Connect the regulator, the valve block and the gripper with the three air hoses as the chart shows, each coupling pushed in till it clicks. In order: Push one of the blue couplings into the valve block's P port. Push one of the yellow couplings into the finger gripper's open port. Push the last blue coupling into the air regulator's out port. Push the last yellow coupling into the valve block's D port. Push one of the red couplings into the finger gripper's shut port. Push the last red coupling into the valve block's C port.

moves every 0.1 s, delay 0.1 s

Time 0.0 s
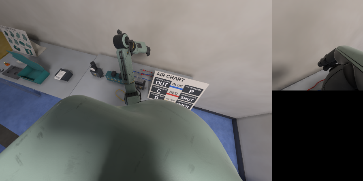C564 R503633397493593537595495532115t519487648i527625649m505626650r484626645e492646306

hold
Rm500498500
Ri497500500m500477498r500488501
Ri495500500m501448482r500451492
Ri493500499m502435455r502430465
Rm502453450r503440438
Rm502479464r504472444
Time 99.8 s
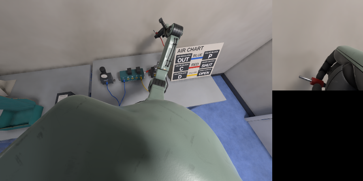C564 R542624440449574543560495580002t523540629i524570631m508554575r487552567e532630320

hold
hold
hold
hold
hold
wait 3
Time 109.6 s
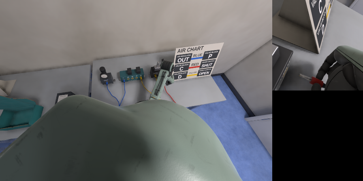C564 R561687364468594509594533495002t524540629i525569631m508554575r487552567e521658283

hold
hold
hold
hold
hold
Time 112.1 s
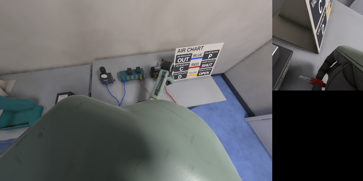C564 R561687364468594509594533495002t523540629i525569631m508554575r487552567e521658283

hold
hold
hold
hold
hold
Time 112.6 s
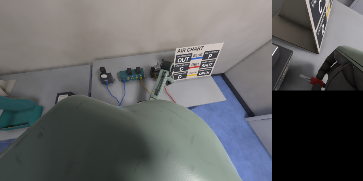C564 R561687364468594509594533495002t524540629i525569631m508554575r487552567e521658283

hold
hold
hold
hold
hold
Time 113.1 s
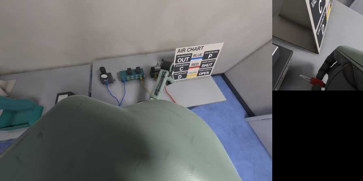C564 R561687364468594509594533495002t524540629i525569631m508554575r487552567e521658283

hold
hold
hold
hold
hold
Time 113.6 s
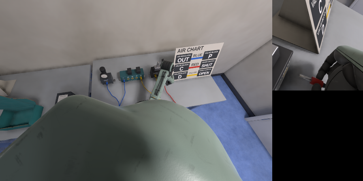C564 R561687364468594509594533495002t524540629i525569631m508554575r487552567e521658283

hold
hold
hold
hold
hold
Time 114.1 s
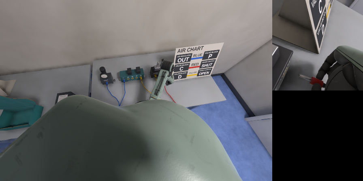C564 R561687364468594509594533495002t524540629i525569631m508554575r487552567e521658283

hold
hold
hold
hold
hold
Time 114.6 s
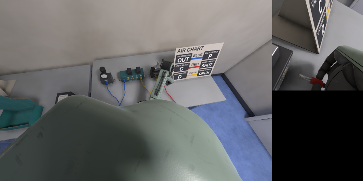C564 R561687364468594509594533495002t524540629i525569631m508554575r487552567e521658283

hold
Rt500508496
hold
hold
hold
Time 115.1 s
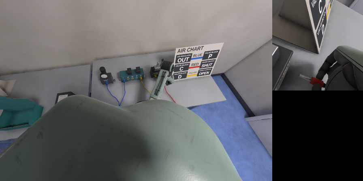C564 R561687364468594509594533495002t524541629i525570631m508554575r487552567e521658283

hold
hold
hold
hold
hold
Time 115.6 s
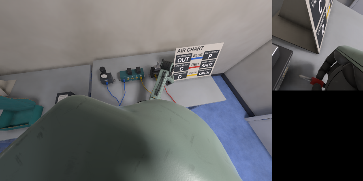C564 R561687364468594509594533495002t523541629i525570631m508554575r487552567e521658283

hold
hold
hold
hold
hold
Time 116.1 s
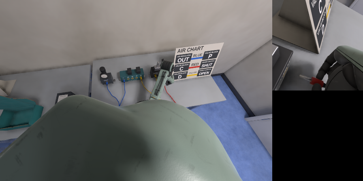C564 R561687364468594509594533495002t523541629i525570631m508554575r487552567e521658283

hold
hold
hold
R504487501502501497500
R508474501505502493500
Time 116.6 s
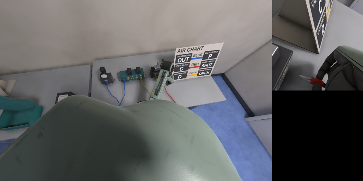C564 R562686364468594510594533495002t523541629i525570631m508554575r487552567e521658283

R512462501508502489500
R515455502510503487500t500510495i501491496r500500501
R517452503511504486500t500509495i501492496
R519452504510504486500t501511495i502490495
R520452506510504487500t501512494i502488494
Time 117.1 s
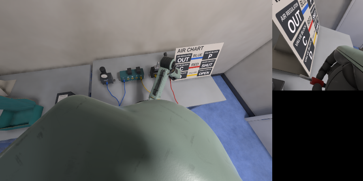C564 R572660366493595529599509493002t523541628i524570631m508554575r487552568e521658284

R520453507510504487500t502514493i503487493
R521454508510504487500t502515492i503485492
R523455510510504488500t502517491i503484491
R525457513510504489500
R526459515509504490500
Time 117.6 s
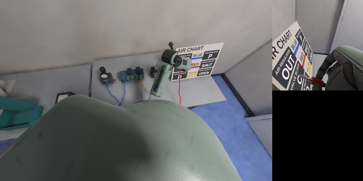C564 R585635372517587546598489485001t523541628i528569631m508554575r487552568e524654292

R528461516508505491500
R529462518508505492500
R530464521508504493500
R531465522508505494500
R532467523507505495500
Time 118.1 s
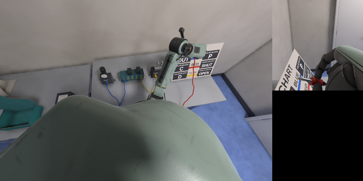C564 R600615382531577555595479476001t522542628i529569631m508554575r487552568e530647301

R533468524507504495500
R533470525507504495500t504516492i498484490
R533471526507505496500
R534471527506505497500
R534472527506504497500
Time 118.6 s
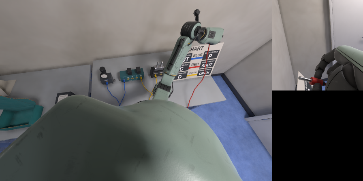C564 R621596397543567561590476464001t523542628i529569631m508554575r487552568e541629316

R532474525506504497500
R529476523506504497500
R523481519505503498500
R517487514503502499500
R509493507
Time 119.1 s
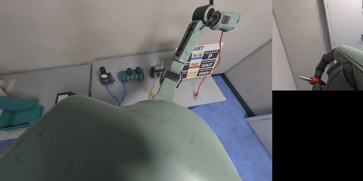C564 R636584409549560563587476456001t523541628i529569631m508554575r487552568e549614324

Rt504517492
Rt504515493i498485491
Rt504511495i497489494r500500499
Rt502507497i496492496
hold
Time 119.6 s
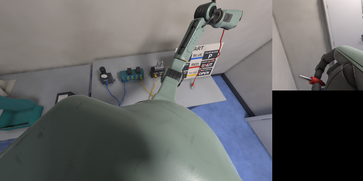C564 R637584409549559564586476456001t525541628i525569631m508554575r487552567e549614324

Ri500493496
hold
hold
hold
hold
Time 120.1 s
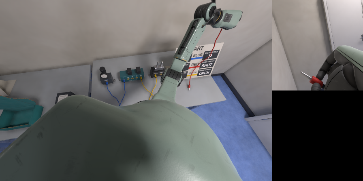C564 R637584410549559564586476456002t525541629i524569631m508554575r487552567e549614324

hold
R500500500
hold
hold
hold
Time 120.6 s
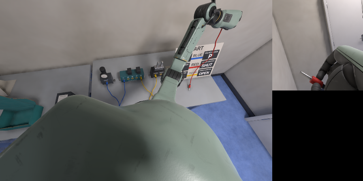C564 R637584410549559564586476456002t525541629i524569631m508554575r487552567e549614324

hold
hold
hold
hold
R490504501499503506500
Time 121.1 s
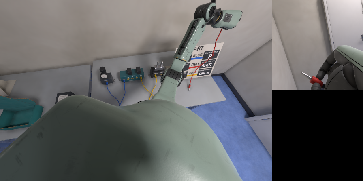C564 R637584410549559564586476456002t525541629i524569631m508554575r487552567e549614324

R479510500497506512500
R467515498495507517500t500509496i502491495r500500501
R458518494495508519500t499511495i502489494m500500501
R455520487495507515500t500513494i503488493
R456520481495504510500t501514493i503486492
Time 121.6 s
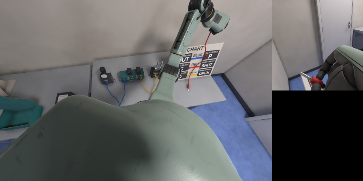C564 R618593406538575554584496446001t524541628i524569631m508554576r487552568e543610329

R457520476496502506500t501516492i503485491
R459519472497501503500i502484490
R459519470497500500500
R460519469497498497500
R461519467497498496500
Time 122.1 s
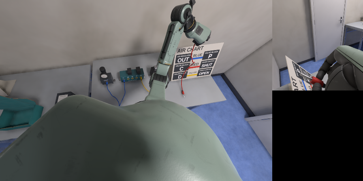C564 R597603392536579550584497445001t524542628i524569631m508554576r487552568e533624325

R462519466497498496500
R462520466498497495500
R462521466498496494500
R463521465497496494500
R464521465497496494500
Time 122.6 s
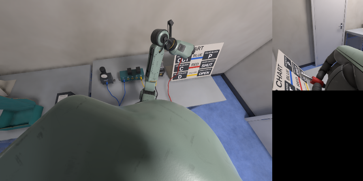C564 R575615372541576550586485452001t524542628i524569631m508554576r487552568e515647304

R465523466497495494500
R465524466497494494500
R466526466497494495500
R467528467497494496500
R469531469496492497500
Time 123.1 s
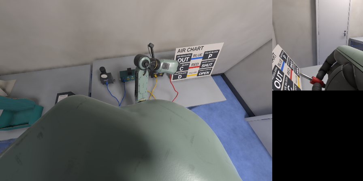C564 R558626355544574551589475461001t524542628i524569631m508554576r487552568e506660283

R473534471494491499500
R479540478492490503500
R486545486490490507500
R497549498488490513500
R507549509487490517500
